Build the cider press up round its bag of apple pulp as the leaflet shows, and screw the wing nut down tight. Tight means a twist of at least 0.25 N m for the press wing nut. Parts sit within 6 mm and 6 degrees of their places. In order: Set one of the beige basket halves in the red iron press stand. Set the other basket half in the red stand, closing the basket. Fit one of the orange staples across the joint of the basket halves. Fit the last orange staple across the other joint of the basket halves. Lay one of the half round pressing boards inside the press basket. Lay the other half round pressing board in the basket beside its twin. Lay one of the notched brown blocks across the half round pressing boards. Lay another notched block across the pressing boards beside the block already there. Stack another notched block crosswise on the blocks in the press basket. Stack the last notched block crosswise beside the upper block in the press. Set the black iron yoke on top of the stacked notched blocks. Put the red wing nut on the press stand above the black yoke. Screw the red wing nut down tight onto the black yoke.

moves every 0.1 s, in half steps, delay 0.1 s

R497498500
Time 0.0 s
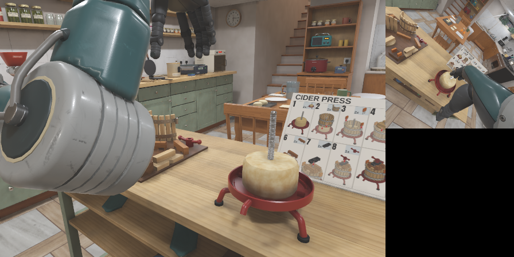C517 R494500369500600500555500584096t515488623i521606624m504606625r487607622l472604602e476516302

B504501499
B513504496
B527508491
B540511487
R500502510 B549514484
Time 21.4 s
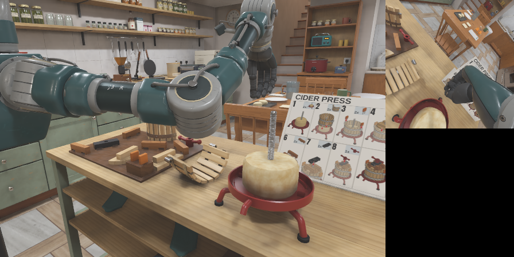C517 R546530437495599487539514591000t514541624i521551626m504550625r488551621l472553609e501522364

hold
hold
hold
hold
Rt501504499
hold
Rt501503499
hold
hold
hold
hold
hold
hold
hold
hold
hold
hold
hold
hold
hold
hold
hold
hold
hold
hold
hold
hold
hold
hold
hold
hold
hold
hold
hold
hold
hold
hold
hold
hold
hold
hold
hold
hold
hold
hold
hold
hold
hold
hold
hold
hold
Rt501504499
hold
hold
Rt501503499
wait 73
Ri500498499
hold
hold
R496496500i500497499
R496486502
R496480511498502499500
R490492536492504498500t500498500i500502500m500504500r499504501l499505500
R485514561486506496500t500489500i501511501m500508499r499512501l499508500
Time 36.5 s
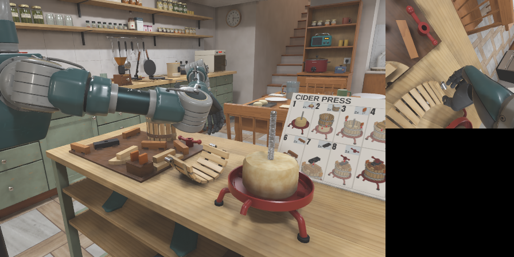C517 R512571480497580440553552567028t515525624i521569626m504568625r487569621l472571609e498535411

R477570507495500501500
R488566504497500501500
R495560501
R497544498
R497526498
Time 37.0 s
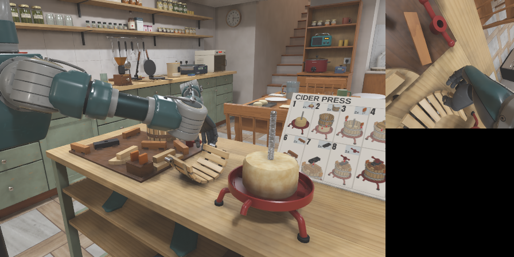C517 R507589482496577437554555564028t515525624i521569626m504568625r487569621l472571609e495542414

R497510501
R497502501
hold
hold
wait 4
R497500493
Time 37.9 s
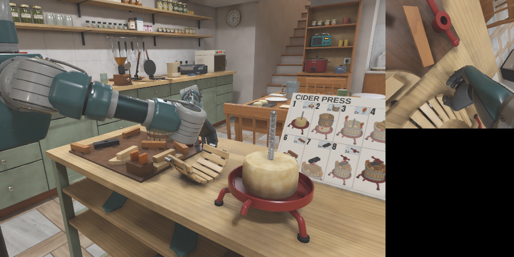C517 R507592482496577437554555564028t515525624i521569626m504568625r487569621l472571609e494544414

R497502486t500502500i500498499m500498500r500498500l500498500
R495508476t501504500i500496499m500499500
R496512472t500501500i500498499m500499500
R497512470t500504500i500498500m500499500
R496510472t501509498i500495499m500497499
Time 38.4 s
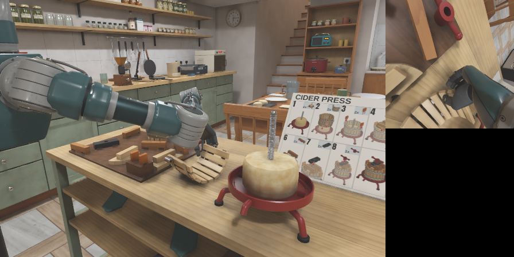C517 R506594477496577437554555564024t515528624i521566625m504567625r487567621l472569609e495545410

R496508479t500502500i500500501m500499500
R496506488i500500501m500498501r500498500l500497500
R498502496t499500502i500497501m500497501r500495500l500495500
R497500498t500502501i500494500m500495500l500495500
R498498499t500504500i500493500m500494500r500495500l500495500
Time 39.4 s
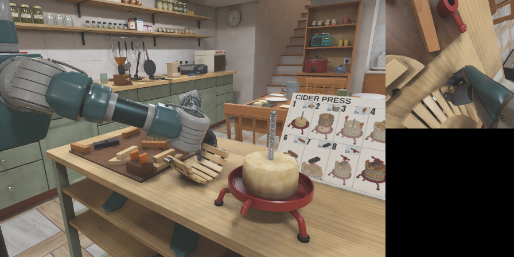C517 R506596474496577437554555564009t515534625i521558626m504559626r487556622l473556609e496546405

Rt504534483i499481492r501494497l500499500
Rt504534483i499480492m500491496l500499500
R497492501i498480491r501495498
R497482501
R497460501i494479491l500498499
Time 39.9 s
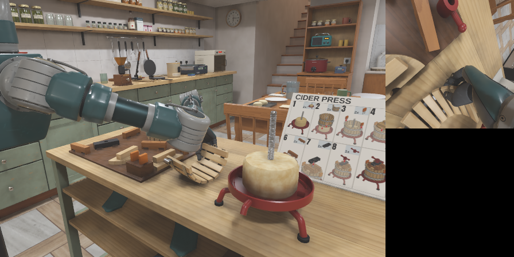C517 R506595473496577437553555564006t516537624i525557626m504558625r488556622l473554609e496546405

R498438499502502501500e511470502
R501420498506508501500
R505414496510514503500e517456491
R510424492518526506500e519456476
R514440488524538507500
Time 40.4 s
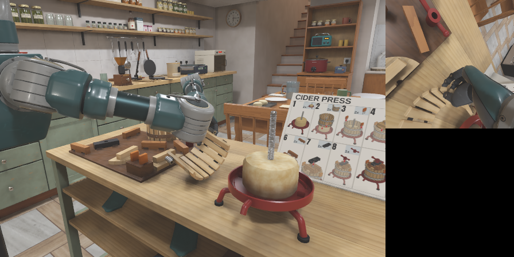C517 R507579473490581442557553563006t516535625i530554625m504557625r488556622l473552608e499539404

R519462484533548508500t504535483i490481491
R520474482540552507500
R521480480544554505500
R520482479543554502500
R520482479545554499500i498479490
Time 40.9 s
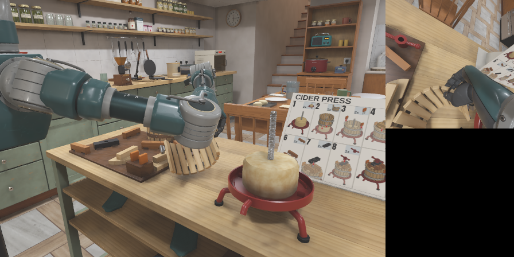C517 R512571470468593482579537548006t516536624i521557626m504557625r488553621l473552608e501537388

R518484481546552497500
R523484486545550494500
R527486493545548492500
R536486503547546488500
R542486508546544486500
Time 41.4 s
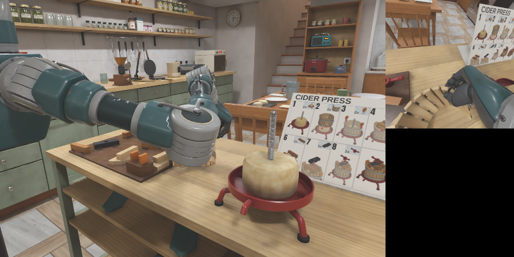C517 R519568469476591534596518519006t515536624i521557626m504557625r488554621l473552608e499538367

R545486515545542483500
R547488519543540479500
R546490520542538476500
R546490520541538474500
R545490522539536470500
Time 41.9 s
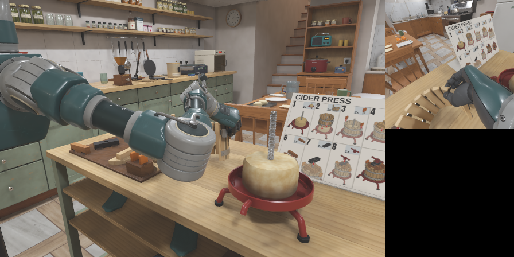C517 R533565475510572569599499487006t515536624i521556626m504557625r488554621l473552608e496543362

R542496523535532469500
R534508518526526476500
R522520511519518484500
R509524505511510490500
R502520501
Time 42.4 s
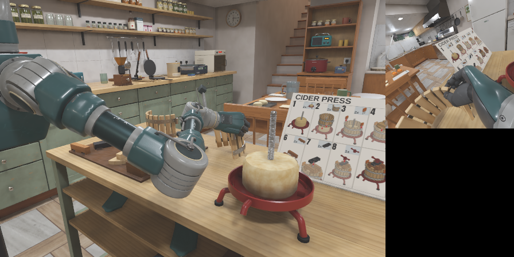C517 R543566480539549578592485463006t515536624i521556626m504557625r488555621l473552608e492556369

R497510501
hold
hold
hold
R498498499503496502500t507534483i498480491r500497499
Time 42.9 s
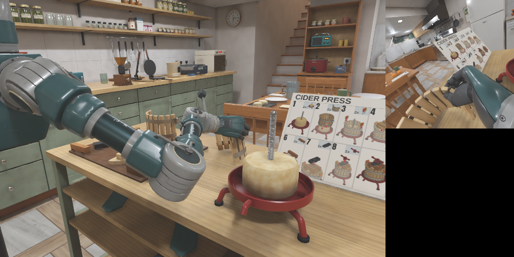C517 R543569480540548578591484462006t515536624i521556626m504557625r488555621l473552608e491558370

R499500497503492507500
R500500496502486508500
R500500496501482510500i494479490
R503502495502482513500
R502504497501482514500
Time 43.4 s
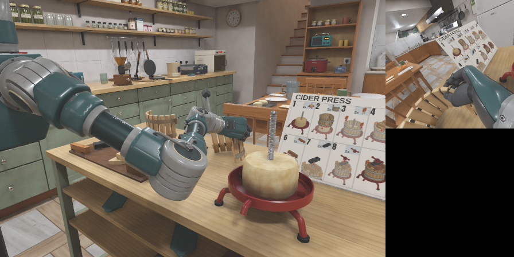C517 R543570480529550582596490472006t514535624i523555626m504557625r487556622l473552608e491555366

R502504497499480513500t508535482i497480490r501495498
R502504497500480512500
R502504497500482512500
R500506496499486509500
R499508497499492506500
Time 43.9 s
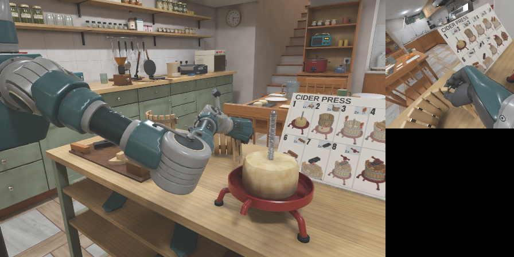C517 R544572479510553585599501488006t514535624i523555625m504557625r488556621l473552608e493549361

R498510499501496503500
R497508501
R497506498
R497502498
hold
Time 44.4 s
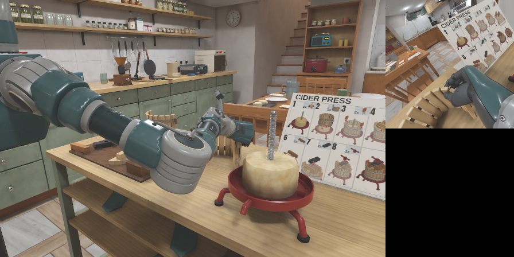C517 R544574479506553585600503491006t515536624i523556626m504557625r488556621l473552608e493548360

Rt509534483i497479490
hold
R497500501t507527489i498484493m501494498r500496498
Rt502510497i502493497m500498499r500499500
Rt499500500i504500500m500501500r500502501
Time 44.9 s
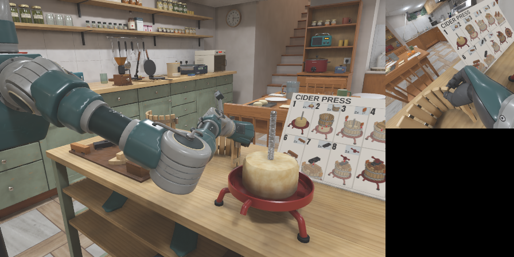C517 R544575479506553585600502491006t516535624i518556625m504557625r488554621l473552608e493548360

Rt499499500i503501500m500502500r500503501l500502500
Rt499499499i502502500m500502500r500503500l500503500
R496498500498500499500t500499499i501502500m500502500r500503500l500503500
Rt500495499i501506500m500505500r500506500l499507500
Rt500491500i499510500m500510500r500510500l499514501
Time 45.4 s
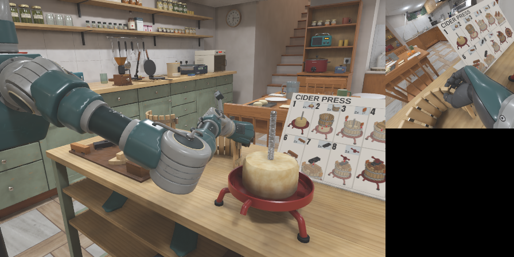C517 R544575479506553584600502491012t514532624i523559626m504560625r488559622l473555608e493548360

R498498499t501493500m500508500
Rm500504501l500509500
Rl501504500
Rt500500501
R497496501
R497488501m500500499
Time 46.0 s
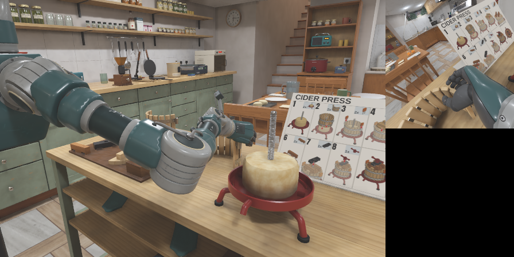C517 R544575479506553584600502491029t515525624i522569626m504569626r488569622l473571609e493548360

R496476500
R497460498
R498450499
R497456501
R497472501
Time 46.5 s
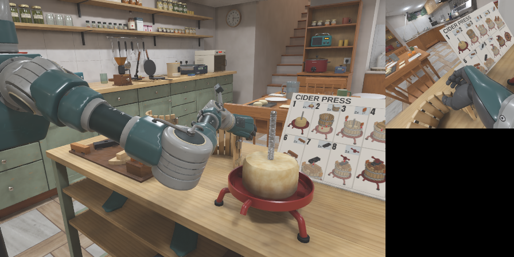C517 R544568479507553584600502491029t515525625i522569626m504568625r488569622l473571609e494546360

R497486501
Re504488498
hold
hold
R497478498
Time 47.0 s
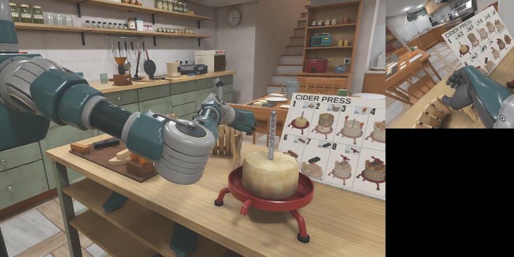C517 R544564479507553584600502491029t515525625i522569626m504568625r488569622l473571609e495543360

R496458500
R496440502493494500500
R497440510485488502500t500498500i499502500m500502501r500503500l500503500
R500458516473480502500t500494500i499506500m500506501r500506500l500506500
R496486523464470502500m500505500
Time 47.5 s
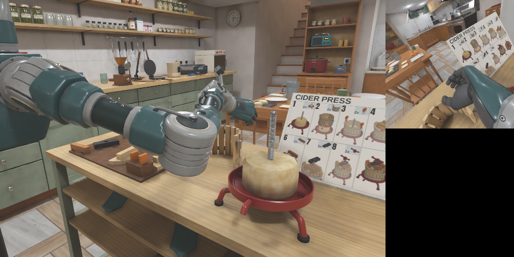C517 R544554479503557582600503495030t515525625i521569626m504569625r488569622l473571609e497539361

R495502527457464498500i500503500
R491508530454462496500
R490510532453462493500
R490512532453462488500
R490514532454460487500
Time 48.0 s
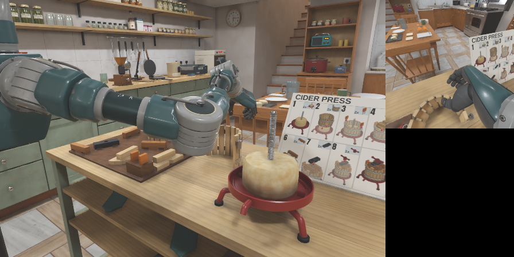C517 R542555486484583553597504524040t515519625i521574626m504574625r488575622l473577609e501535376

R490514532456460483500
R489514531457462479500
R487516530459462478500
R489518526466468479500
R490522520474474482500
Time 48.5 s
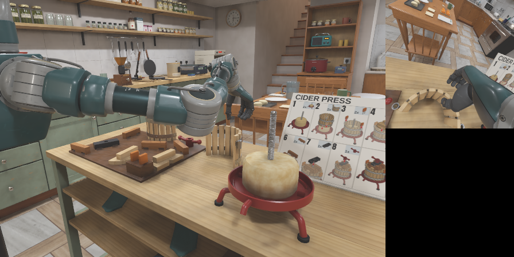C517 R540560492486598511584505554040t515519625i521574626m504574625r488575622l473577609e502531395

R493520512484484488500
R494516506492492493500
R497508501
hold
hold
